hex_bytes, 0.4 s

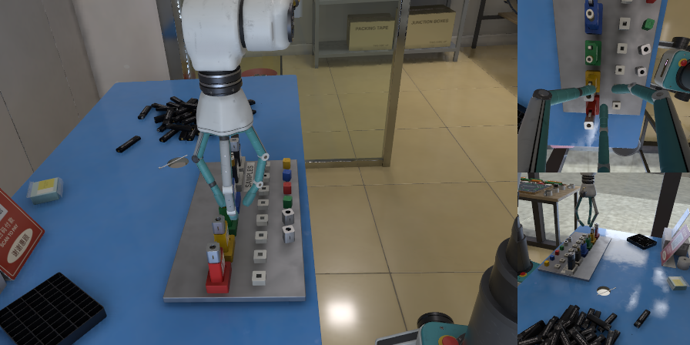R -67 419 562, 0 100 0, 87 0 -50, 32, tips 0 -22 199, 19 11 200, -19 11 200. Base. Camera 538, -3 54 84, 100 6 0

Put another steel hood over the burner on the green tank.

A62A43A70800802661D1B800800800800800800800800800800800800
